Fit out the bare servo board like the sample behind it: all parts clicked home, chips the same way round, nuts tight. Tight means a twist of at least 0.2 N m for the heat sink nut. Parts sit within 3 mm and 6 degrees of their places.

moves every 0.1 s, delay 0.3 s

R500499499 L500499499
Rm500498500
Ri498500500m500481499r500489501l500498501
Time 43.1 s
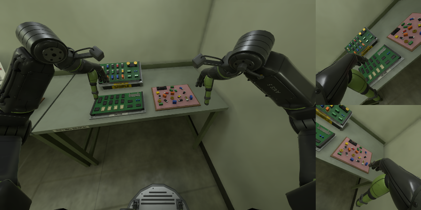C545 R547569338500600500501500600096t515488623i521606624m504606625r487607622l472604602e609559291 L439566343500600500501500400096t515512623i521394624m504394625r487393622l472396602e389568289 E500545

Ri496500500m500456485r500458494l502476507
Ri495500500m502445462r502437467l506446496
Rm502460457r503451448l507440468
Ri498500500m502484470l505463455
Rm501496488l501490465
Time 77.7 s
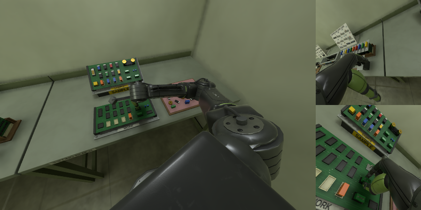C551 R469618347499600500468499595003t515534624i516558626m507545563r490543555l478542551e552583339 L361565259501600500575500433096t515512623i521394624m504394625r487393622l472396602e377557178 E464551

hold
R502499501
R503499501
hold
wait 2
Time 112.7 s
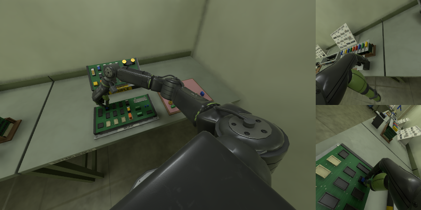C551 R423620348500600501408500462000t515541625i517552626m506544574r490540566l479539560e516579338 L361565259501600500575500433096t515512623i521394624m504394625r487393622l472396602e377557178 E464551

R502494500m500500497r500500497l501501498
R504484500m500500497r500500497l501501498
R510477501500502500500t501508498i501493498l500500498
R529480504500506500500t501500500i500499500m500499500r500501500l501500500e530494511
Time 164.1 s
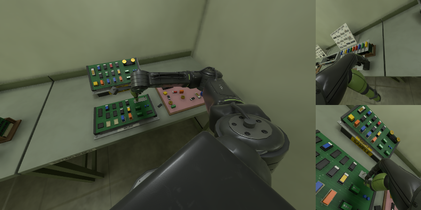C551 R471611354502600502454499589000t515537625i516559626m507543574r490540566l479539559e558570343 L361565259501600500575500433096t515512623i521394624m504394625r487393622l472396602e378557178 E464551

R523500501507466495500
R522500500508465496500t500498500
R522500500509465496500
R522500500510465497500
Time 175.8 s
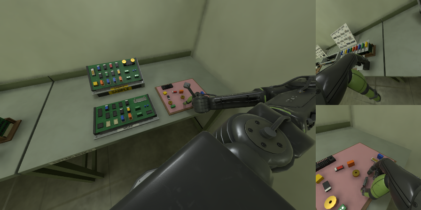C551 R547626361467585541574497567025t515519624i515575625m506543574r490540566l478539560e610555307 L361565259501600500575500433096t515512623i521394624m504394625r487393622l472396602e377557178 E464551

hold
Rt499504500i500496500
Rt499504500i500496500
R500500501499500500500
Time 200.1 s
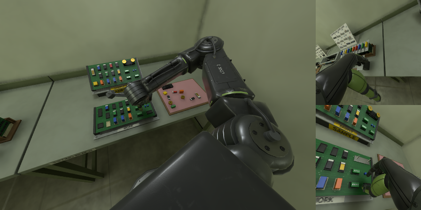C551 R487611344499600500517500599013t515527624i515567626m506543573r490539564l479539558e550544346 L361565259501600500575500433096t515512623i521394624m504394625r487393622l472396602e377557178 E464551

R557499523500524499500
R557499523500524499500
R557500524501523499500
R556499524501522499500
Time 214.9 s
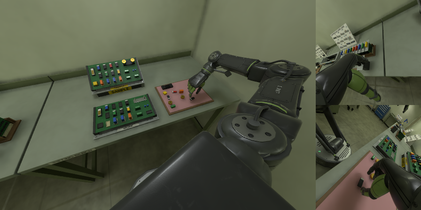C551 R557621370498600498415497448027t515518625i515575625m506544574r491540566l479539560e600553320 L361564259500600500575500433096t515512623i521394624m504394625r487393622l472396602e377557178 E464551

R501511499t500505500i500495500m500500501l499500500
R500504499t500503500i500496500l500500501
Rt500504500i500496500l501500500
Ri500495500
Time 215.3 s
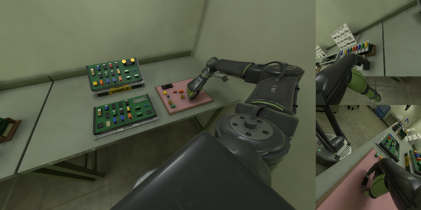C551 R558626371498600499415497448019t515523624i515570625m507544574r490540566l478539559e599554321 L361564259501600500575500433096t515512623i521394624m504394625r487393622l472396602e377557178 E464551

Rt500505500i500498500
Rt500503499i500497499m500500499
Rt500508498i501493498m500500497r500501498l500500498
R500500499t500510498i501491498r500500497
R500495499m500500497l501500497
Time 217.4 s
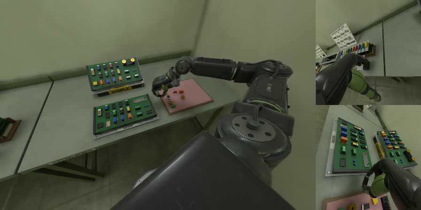C551 R496611361498600500405498533016t515525624i515567625m507545563r490542556l478542551e591556329 L361564259500600500575500433096t515512623i521394624m504394625r487393622l472396602e377557178 E464551

R442499491501527500500e435513529
R441500490501526500500
R441500490501525500500
R441499490500524500500
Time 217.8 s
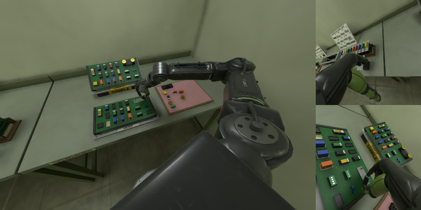C551 R469610357498600502428498569016t515525624i515567625m507545563r490543556l478542551e568560341 L361565259501600500575500433096t515512623i521394624m504394625r487393622l472396602e377557178 E464551

R443502490500522500500
R445507490501519500500e426505492
R456513492501515500500
R475518495500509500500
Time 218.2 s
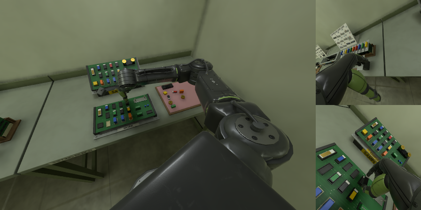C551 R446610353499600502452498588016t515525624i515567625m507545563r490543556l478542551e535564345 L361564259501600500575500433096t515512623i521394624m504394625r487393622l472396602e377557178 E464551

R492518498500504500500
R500509500
R502502500
hold
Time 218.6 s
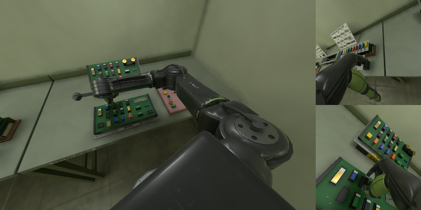C551 R433617351500600502466498594016t515525624i515567625m507545563r490543556l478542551e518568342 L361564259501600500575500433096t515512623i521394624m504394625r487393622l472396602e378557178 E464551

hold
hold
hold
R503499500
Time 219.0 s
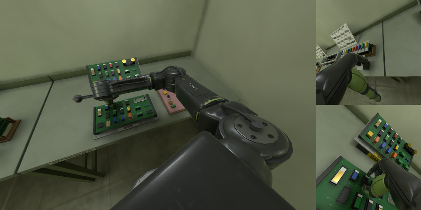C551 R433618351499600503466497594016t515525624i515567625m507545563r490543556l478542551e518568341 L361564259501600500575500433096t515512623i521394624m504394625r487393622l472396602e378557178 E464551

hold
hold
hold
R501500501500501499500
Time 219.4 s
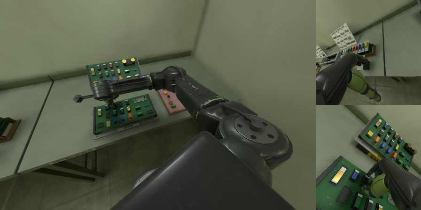C551 R433618351499600503466497594016t515525624i515567625m507545563r490543556l478542551e518568342 L361564259501600500575500433096t515512623i521394624m504394625r487393622l472396602e378557178 E464551

R502502501
R502503500
R502505500
R501505500
R501505500
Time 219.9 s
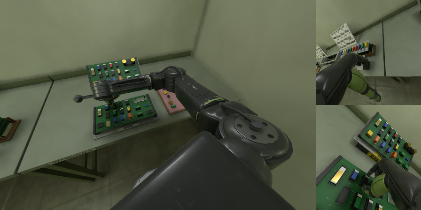C551 R433619351500600503467498594016t515525624i515567625m507545563r490543556l478542551e518569341 L361564259501600500575500433096t515512623i521394624m504394625r487393622l472396602e378557178 E464551

R501505499501500500500
R502506499
R502506499
hold
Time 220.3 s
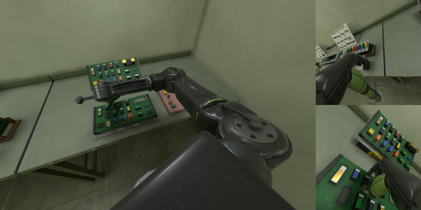C551 R433621351500600503467497594016t515525624i515567625m507545563r490543556l478542551e517570341 L361564259501600500575500433096t515512623i521394624m504394625r487393622l472396602e377557178 E464551

R502501500
R502496500
Rt500508499
R501497499
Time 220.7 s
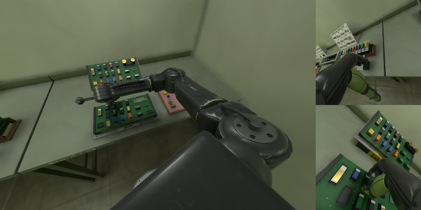C551 R433621352500600504467496594016t515525624i515568625m507545563r490543556l478542551e517570341 L361564259501600500575500433096t515512623i521394624m504394625r487393622l472396602e377557179 E464551

hold
hold
Rt500506498i501493498
R501499500t500502500i500497500
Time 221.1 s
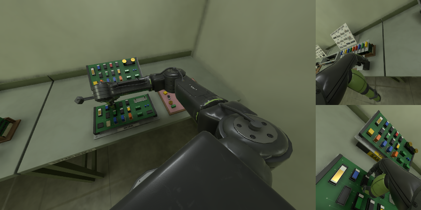C551 R433621351500600504467497594016t515525624i515568625m507545563r490543556l478542551e518569341 L361564259501600500575500433096t515512623i521394624m504394625r487393622l472396602e378557178 E464551

Rt500499500i500501500
R502495499t500497500i500503500
R503485500500501500500t500496500i500505500
R508476503500503500500t500499500i501500500m500500501
R526476511499510500500t500501500i500499500m500499505r500499502l500500503e515487507
R547482519499518500500m500500506r500498506l500499503e530488510
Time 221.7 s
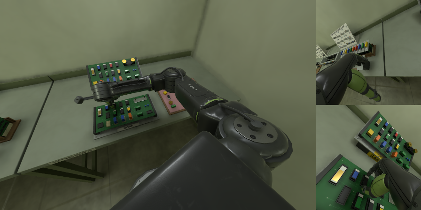C551 R434618351501600504468497595021t515522624i515571625m507545563r490543556l478542551e518568341 L361564259501600500575500433096t515512623i521394624m504394625r487393622l472396602e378557178 E464551

R558490523499524500500m500500506r500499504l501498506
R561496524499528500500m499500506r501497504l501499503
R560499524499530500500m499499504r501498504l500500503
R559499524499531500500m500499503l500500502e532500502
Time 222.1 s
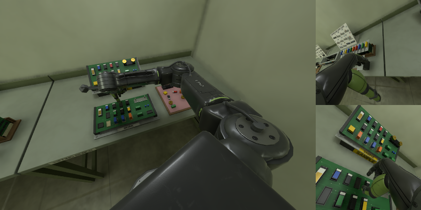C551 R451610358501600502492498600019t515523624i515570626m507544569r490541560l478540555e529564345 L361564259501600500575500433096t515512623i521394624m504394625r487393622l472396602e378557178 E464551

R560500524499532500500m500500502r500500502e532491502
R560499524499532500500r499501502l501499502e532479502
R561500524499531500500e530471501
R561500524499529500500e531477498
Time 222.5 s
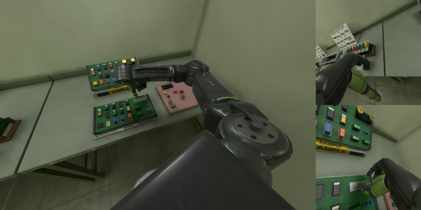C551 R476610369500600501537499593019t515523624i515570626m506543573r491539564l478540558e544564346 L361564259501600500575500433096t515512623i521394624m504394625r487393622l472396602e377557178 E464551

R559504523499526500500e531492495
R554509521500522500500e527501494
R538517514500515500500e519504495
R520519507500508500500
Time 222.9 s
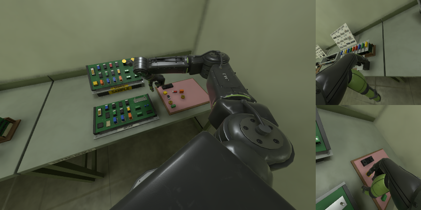C551 R502611379499600499573501568019t515523624i515570626m506543574r490540566l479539560e558555345 L361564259501600500575500433096t515512623i521394624m504394625r487393622l472396602e377557178 E464551

R507512502
hold
R500500499
hold
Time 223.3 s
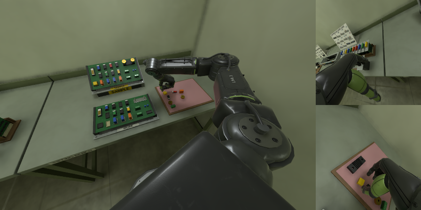C551 R513618383499600499583501556019t515523624i515570626m506543574r490540566l479539560e563557343 L361564259501600500575500433096t515512623i521394624m504394625r487393622l472396602e377557178 E464551

hold
hold
R500506500500501500500
R500513500500502500500t500501500i500498500
R500515499t501506499i501494499m500500499r500500499l500500499
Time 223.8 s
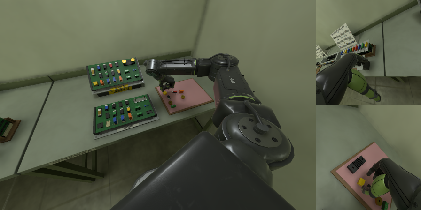C551 R513618383499600499583501556019t515523624i515570626m506543574r490540566l479539560e563557343 L361564259501600500575500433096t515512623i521394624m504394625r487393622l472396602e377557178 E464551

R500513499t500505500i500495500m500500501r500501500l500499500
R501509499t500504500i500495500l500500501
R501503500t500503500i500496500m500500501r500500501l500500501
R501500500t500504500i501495500
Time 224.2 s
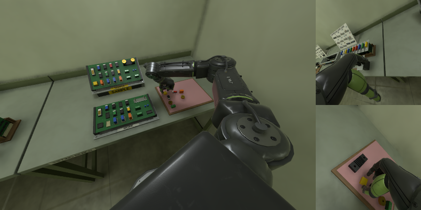C551 R513624383499600499584501555014t515526624i515567625m506543574r490540565l479539559e562560343 L361564259501600500575500433096t515512623i521394624m504394625r487393622l472396602e377557178 E464551

Rt500501500i500497500
Rt500503499i500496499m500500499r500500499l501500499
Rt501507498i501492497m500500497r500500497l501500497
R500498499t501511497i502489496
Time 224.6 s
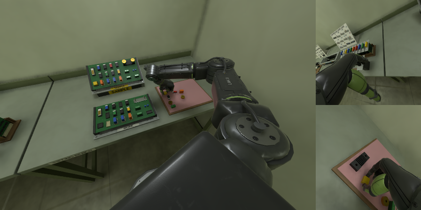C551 R513626383499600499584501555010t515529625i515563626m506543575r490540566l478539560e562560343 L361564259501600500575500433096t515512623i521394624m504394625r487393622l472396602e377557178 E464551

R500487499m500500497r500500497l501500497
R498474498t500512497m500500497r500500497l501500497
R487466489500495500500t501512497m500500497r500500497
R472464479500489500500m500500497r500500497l500500498e489485504
R459474470500484500500m500500497r500501497l500500498e477478507
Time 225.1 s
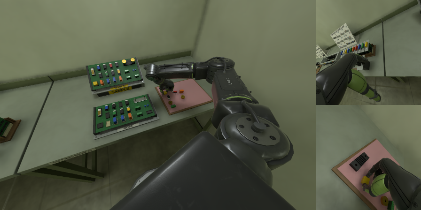C551 R512622383499600500584501555008t515529624i516561625m506543571r490540563l479539557e562559343 L361564259501600500575500433096t515512623i521394624m504394625r487393622l472396602e377557178 E464551

R452488463500481500500e469479507
R449496461500478500500m500500497r500501498l500501498e465484505
R448498462499477501500e461484503
R450500462499476501500m500500497r500501498e461489501
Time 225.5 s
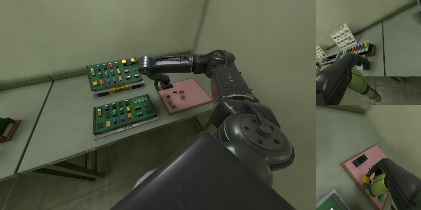C551 R498610373499600500572501569008t515530624i516562625m506544567r490540559l479539554e553551346 L361564259501600500575500433096t515512623i521394624m504394625r487393622l472396602e377557178 E464551

R451499462499475501500
R450498462499475501500m500501498r500501499l500501499
R450500462499475501500
R450499463500475501500e458498492
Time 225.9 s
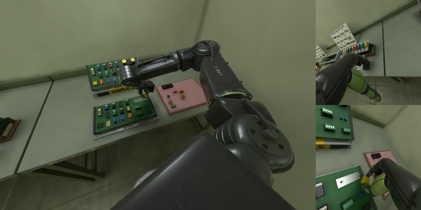C551 R476609356499600499543501590008t515530624i516562625m507544564r490541557l479540552e537546347 L361564259501600500575500433096t515512623i521394624m504394625r487393622l472396602e377557178 E464551

R449499463500476501500i501490497r499501499l500501500e459496490
R449499462499477501500e458500487
R450500462499478501500e460502485
R451504463499480501500e461509483
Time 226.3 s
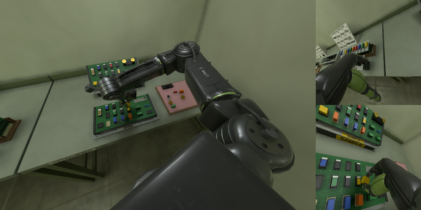C551 R450610338500600498502502600009t515530624i516562625m507545563r490542556l478541551e519546343 L361564259501600500575500433096t515512623i521394624m504394625r487393622l472396602e377557178 E464551

R455510466500484501500
R471516477500489501500
R487520489500494501500
R498514497
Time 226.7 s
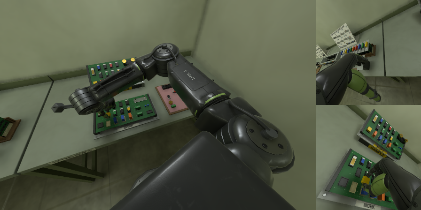C551 R430611323501600497475503597009t515530624i515562625m507545563r490543556l478542551e501549336 L361564259501600500575500433096t515512623i521394624m504394625r487393622l472396602e377557179 E464551

R501504500
hold
hold
R501500500499500501500
